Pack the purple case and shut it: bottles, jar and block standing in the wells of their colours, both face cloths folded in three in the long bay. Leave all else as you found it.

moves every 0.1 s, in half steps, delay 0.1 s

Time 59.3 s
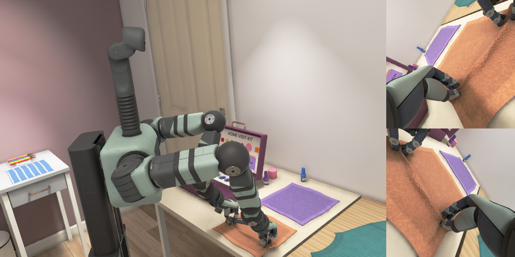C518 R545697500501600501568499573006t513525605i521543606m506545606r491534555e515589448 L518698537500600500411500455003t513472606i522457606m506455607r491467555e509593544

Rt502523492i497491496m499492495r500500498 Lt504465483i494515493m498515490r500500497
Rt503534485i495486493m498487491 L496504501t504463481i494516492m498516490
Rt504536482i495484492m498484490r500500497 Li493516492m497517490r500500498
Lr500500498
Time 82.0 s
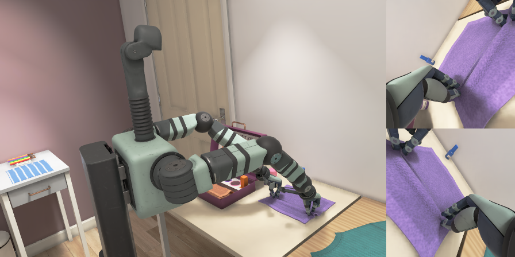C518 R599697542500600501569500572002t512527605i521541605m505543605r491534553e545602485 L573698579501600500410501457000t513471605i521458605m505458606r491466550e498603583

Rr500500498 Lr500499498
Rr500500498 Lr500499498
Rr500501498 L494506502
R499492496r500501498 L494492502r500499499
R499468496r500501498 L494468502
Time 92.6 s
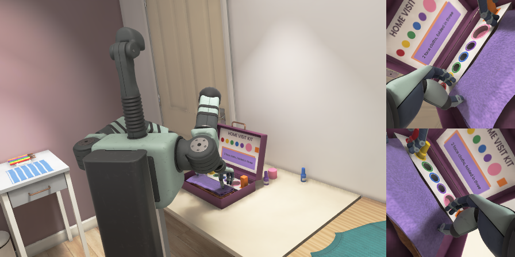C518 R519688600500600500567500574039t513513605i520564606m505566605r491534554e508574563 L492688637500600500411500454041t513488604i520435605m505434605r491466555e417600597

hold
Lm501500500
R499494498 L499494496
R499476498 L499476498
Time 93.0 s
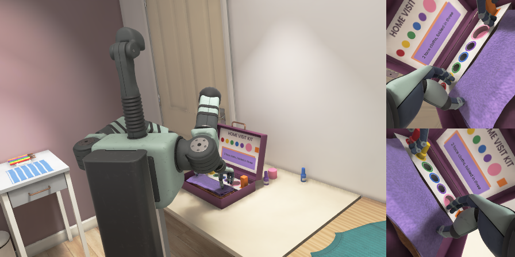C518 R519688600500600500567500574042t512512605i520567605m505567605r491533555e508574563 L492688637500600500411500454043t512488605i520433605m505433605r491466555e417600597

R499454498 L499454498
R503438495500498500500 L496436495
R510436492500494500500t500503500i500498500m500498500 L489430491500502500500t500498500i500502500m500502500
R534450482500480500500i500499500m500499500 L468442487500506500500t500495500i500505500m500505500
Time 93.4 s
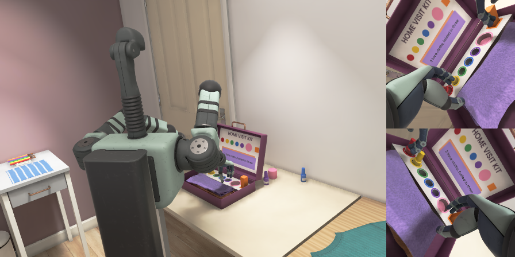C518 R520677600500600500567500575042t513512605i520567605m505567605r491533555e509567559 L492678636500600500411500454043t512488605i520433605m506433605r491466555e415593597

R560464471500466500500t500509499i500496500m500496499 L447458482500512500500
R581476460499454503500t500502500i500499500m500498500e608472426 L422468476501516502500t500495500i500505500m500505500e420464506
R596482453499444503500t500503500i500498500m500498500e597480423 L407472468501520502500t500496500i500505500m500505500
R605478450500438500500t500498500m500499500e591488419 L397472465500520500500t500496500
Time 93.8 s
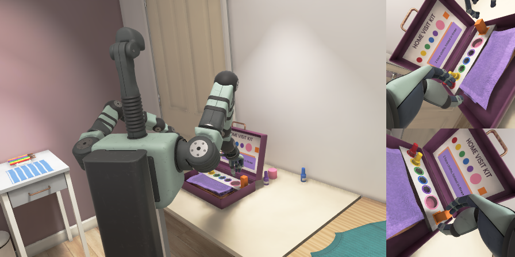C518 R534671593499600499544501590034t513517605i520564605m505564605r491533555e524558547 L478669633500600500407500463031t512483605i520439605m506439605r491466555e403583597

R605472450502436499500e593502412 L397474465500518500500t501493498i500503499m499503499
R604474450502434499500i500499500 L417480473500514500500t500499500i500501500m500501500
R600476454502436499500 L443486481500510500500t500498500m500501500
R583482464500448500500 L472492491t500492499i500504500m500504499r500500499
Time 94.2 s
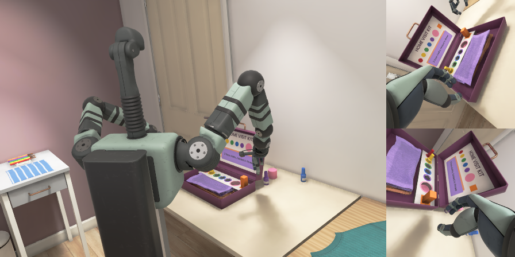C518 R557665583500600500499500600034t513516605i520563605m505563605r491533555e543557528 L459664626500600501403500474024t513478604i520443605m505442605r491466555e383576594

R558488472500462500500 L489498498t500501500i500500501m500500501r500500501
R528492484500480500500 Lt500503500i500499500m500499500r500500501
hold
R497496499 Lm500499500
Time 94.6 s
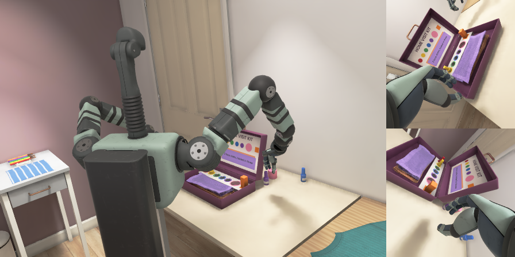C518 R568663578500600500476500597034t512516605i520563605m505563605r491533555e551561521 L457664626500600501403500475023t513479604i520443605m505443605r491466556e380575593

hold
L499498498
B505498500
B516495500
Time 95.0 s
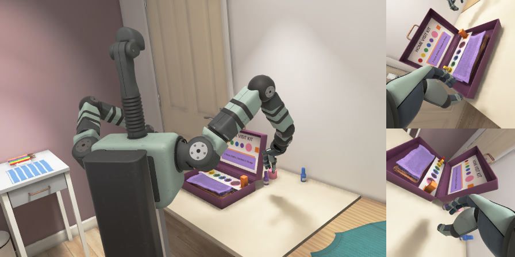C518 R568663579500600500476500597034t512516605i520563605m505563605r491533555e551561522 L457663626500600501403500475025t513479604i520442605m505442605r491466556e380575594

B528491500
B537488500
B544486500
B547485500
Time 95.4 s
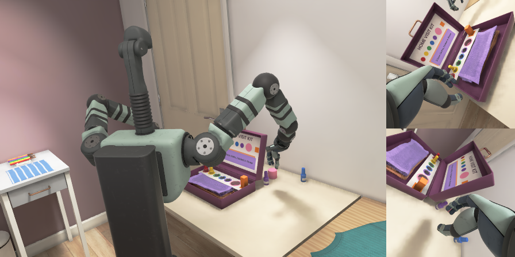C518 R575663590500600500476500597034t512516605i520563605m505563605r491533555e557561530 L464664637500600501403500475025t513479604i520442605m505442605r491466556e386576603

B546485500
B541487500
B534489500
B524492500
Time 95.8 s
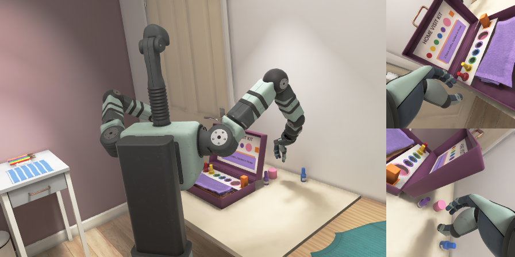C518 R587664606499600500476500597034t512516605i520563605m505563605r491533555e568561547 L476664654499600501403500475025t513479604i520442605m505442605r491466556e397575619

B513496500
hold
hold
hold
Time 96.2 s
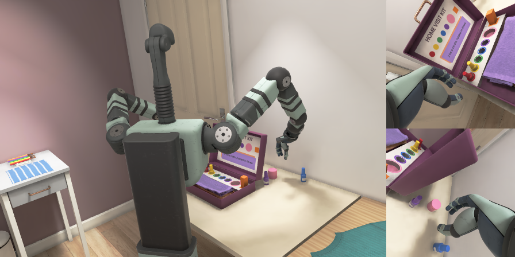C518 R589663610500600500476500597034t512516605i520563605m505563605r491533555e572561552 L478663657500600501403500475025t513479604i520442605m505442605r491466556e401575625

hold
hold
hold
hold
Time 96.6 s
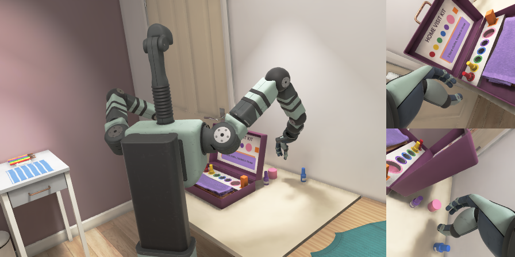C518 R589664610500600500476500597034t512516605i520563605m505563605r491533555e572561553 L478664658500600501403500475025t513479604i520442605m505442605r491466556e401575625

hold
hold
R499498498
R515506501501492497500
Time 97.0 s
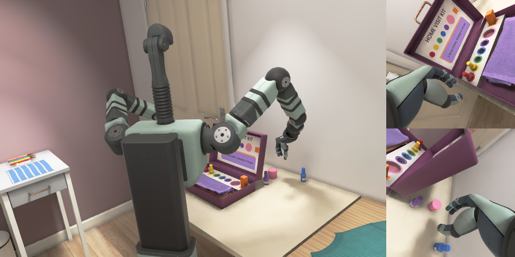C518 R589663610500600500476500597034t512516605i520563605m505563605r491533555e572561553 L478663657500600501403500475025t513479604i520442605m505442605r491466556e401575625

R535516503503482495500
R557524506503472491500
R575530509504464488500
R581530509508460485500
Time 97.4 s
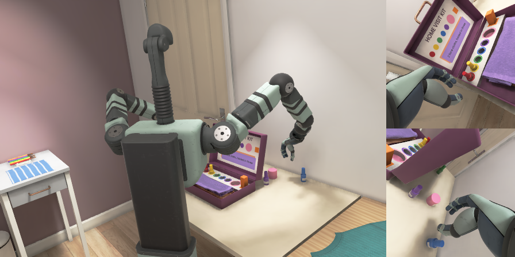C518 R599667612505600502461500592034t513516605i520563605m505563605r491533555e576567554 L478664658500600501403500475025t513479604i520442605m505442605r491466556e401575625

R573526505509464484500
R549520502508474487500
R527516499506484492500
R510508499
